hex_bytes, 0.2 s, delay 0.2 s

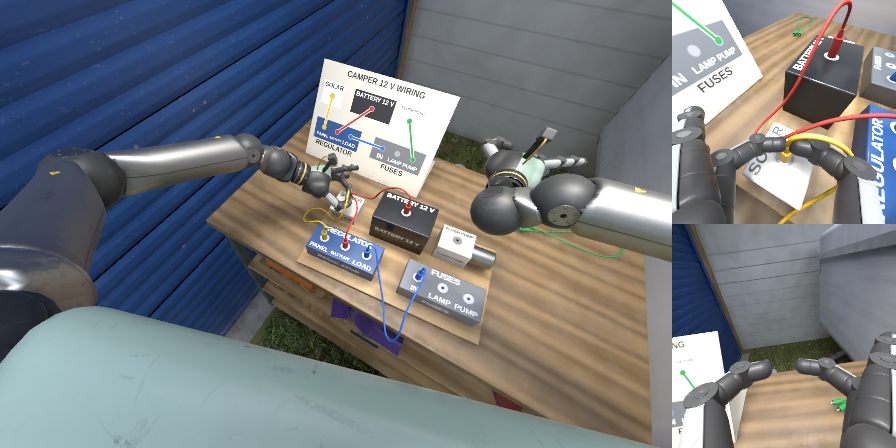R 379 381 443, 55 17 82, 83 4 -56, 24, tips 0 -21 129, 23 101 131, 0 20 130, -23 102 129. L 44 594 493, 84 54 -2, -3 1 -100, 0, tips 0 14 128, 23 -91 139, 0 -4 129, -23 -92 137. Base. Head 13 56. Camera 677, 0 83 56, 100 0 0

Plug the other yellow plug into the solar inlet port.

800800800800800800CFB8008008008008008008008008008008008007F9806809800800800FFF800800800800800800800800800800825812800800800800800
